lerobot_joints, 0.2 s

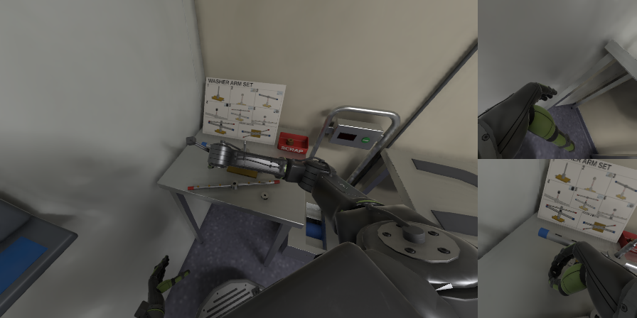R joints 52 31 -63 102 19 -87 107, 567 -121 913, 27 31 -91, 75 -66 0, 19, tips 15 30 124, 24 64 125, 6 64 125, -10 40 63, -21 39 57. L joints -32 12 -12 96 6 -1 83, 321 131 685, 51 -76 -41, -75 -62 23, 96, tips 15 12 123, 21 -106 124, 4 -106 125, -13 -107 122, -28 -104 102. Torso joints 444. Base. Head -24 45. Camera 95 -33 1415, 64 -29 -71, -41 -91 0
{"right_j1.pos": 52.5, "right_j2.pos": 30.8, "right_j3.pos": -62.6, "right_j4.pos": 102.2, "right_j5.pos": 18.9, "right_j6.pos": -87.1, "right_j7.pos": 106.9, "right_grip.pos": 20, "right_thumb_x.pos": 15.4, "right_thumb_y.pos": 30.2, "right_thumb_z.pos": 124.2, "right_index_x.pos": 23.6, "right_index_y.pos": 64.5, "right_index_z.pos": 125.1, "right_middle_x.pos": 6.1, "right_middle_y.pos": 63.8, "right_middle_z.pos": 125.3, "right_ring_x.pos": -10.0, "right_ring_y.pos": 40.3, "right_ring_z.pos": 62.7, "right_little_x.pos": -20.9, "right_little_y.pos": 39.3, "right_little_z.pos": 56.7, "left_j1.pos": -31.7, "left_j2.pos": 11.8, "left_j3.pos": -12.3, "left_j4.pos": 96.4, "left_j5.pos": 6.3, "left_j6.pos": -0.7, "left_j7.pos": 83.4, "left_grip.pos": 100, "left_thumb_x.pos": 15.1, "left_thumb_y.pos": 12.0, "left_thumb_z.pos": 123.1, "left_index_x.pos": 21.1, "left_index_y.pos": -105.7, "left_index_z.pos": 124.2, "left_middle_x.pos": 4.0, "left_middle_y.pos": -106.2, "left_middle_z.pos": 125.3, "left_ring_x.pos": -12.5, "left_ring_y.pos": -106.9, "left_ring_z.pos": 121.5, "left_little_x.pos": -28.1, "left_little_y.pos": -104.4, "left_little_z.pos": 102.2, "t1.pos": 444.0, "forward.pos": 0.0, "left.pos": 0.0, "turn_left.pos": 0.0, "pan.pos": -24.4, "tilt.pos": 45.4}

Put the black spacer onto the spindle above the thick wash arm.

{"right_j1.pos": 55.3, "right_j2.pos": 35.8, "right_j3.pos": -58.8, "right_j4.pos": 107.4, "right_j5.pos": 25.0, "right_j6.pos": -89.7, "right_j7.pos": 103.3, "right_grip.pos": 4, "right_thumb_x.pos": 15.4, "right_thumb_y.pos": 37.5, "right_thumb_z.pos": 122.1, "right_index_x.pos": 22.8, "right_index_y.pos": 60.0, "right_index_z.pos": 124.0, "right_middle_x.pos": 6.0, "right_middle_y.pos": 58.2, "right_middle_z.pos": 123.1, "right_ring_x.pos": -10.0, "right_ring_y.pos": 40.3, "right_ring_z.pos": 60.0, "right_little_x.pos": -19.9, "right_little_y.pos": 39.2, "right_little_z.pos": 54.7, "left_j1.pos": -31.6, "left_j2.pos": 11.8, "left_j3.pos": -12.3, "left_j4.pos": 96.3, "left_j5.pos": 6.3, "left_j6.pos": -0.7, "left_j7.pos": 83.3, "left_grip.pos": 100, "left_thumb_x.pos": 15.0, "left_thumb_y.pos": 11.9, "left_thumb_z.pos": 123.1, "left_index_x.pos": 21.1, "left_index_y.pos": -105.6, "left_index_z.pos": 124.2, "left_middle_x.pos": 4.0, "left_middle_y.pos": -106.2, "left_middle_z.pos": 125.3, "left_ring_x.pos": -12.6, "left_ring_y.pos": -106.9, "left_ring_z.pos": 121.5, "left_little_x.pos": -28.2, "left_little_y.pos": -104.4, "left_little_z.pos": 102.2, "t1.pos": 444.3, "forward.pos": 0.2, "left.pos": 0.0, "turn_left.pos": 0.0, "pan.pos": -24.4, "tilt.pos": 45.3}
